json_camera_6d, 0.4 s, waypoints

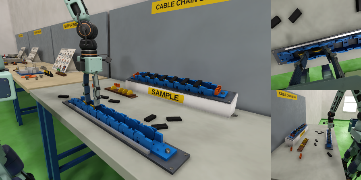R -189 40 663, -2 96 27, 73 20 -66, 62. Base. Camera 282, 2 -96 -26
{"arm": {"position": [-0.189, 0.040, 0.663], "rotation": [0.686, -0.183, 0.704, 0.727, 0.195, -0.658], "gripper": 0.062}, "base": [0.000, 0.000, 0.000]}

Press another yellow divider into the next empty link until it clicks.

{"arm": {"position": [-0.180, -0.003, 0.733], "rotation": [0.413, -0.229, 0.881, 0.911, 0.126, -0.394], "gripper": 0.062}, "base": [0.000, 0.000, 0.000]}
